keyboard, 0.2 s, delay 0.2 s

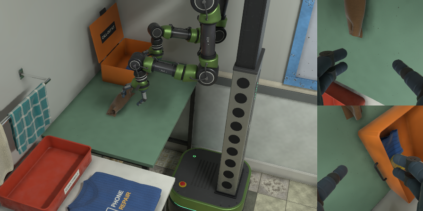R -47 1220 1999, -36 87 35, -61 -50 61, 70, tips 0 -44 146, 12 43 147, -12 43 147. L -130 1249 1703, -41 90 15, 84 44 -31, 70, tips 0 44 146, 12 -43 147, -12 -43 147. Base. Camera 1401, 1 60 80, 100 -1 0

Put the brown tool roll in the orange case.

R> a1 f6 s18 q5 l1
